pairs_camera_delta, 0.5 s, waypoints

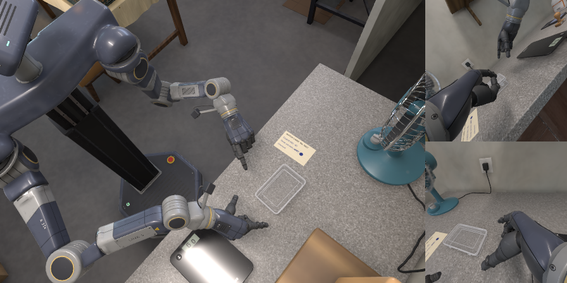R 110 207 861, 57 -15 81, 70 60 -39, 72, tips 15 -12 123, 16 105 124, 6 44 75, -10 40 66, -21 39 59. L 99 45 982, 30 76 57, -29 -50 82, 0, tips 32 -78 94, 29 -110 122, 5 -40 64, -10 -38 59, -22 -37 55. Camera 982, -13 -42 -90

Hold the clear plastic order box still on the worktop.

R: position x=+39 y=+12 z=+70 rotation rx=+3.5 ry=+3.2 rz=-1.1 grip=-1 thumb thumb_x=+0 thumb_y=+0 thumb_z=+0 index index_x=+0 index_y=+0 index_z=+0 middle middle_x=+0 middle_y=+0 middle_z=+0 ring ring_x=+0 ring_y=+0 ring_z=+0 little little_x=-1 little_y=+0 little_z=+1 | L: position x=+24 y=+58 z=+45 rotation rx=-2.1 ry=+2.7 rz=+1.7 grip=+1 thumb thumb_x=+0 thumb_y=+0 thumb_z=+0 middle middle_x=+0 middle_y=+0 middle_z=+0 ring ring_x=+0 ring_y=+1 ring_z=+0 little little_x=+0 little_y=+0 little_z=+0
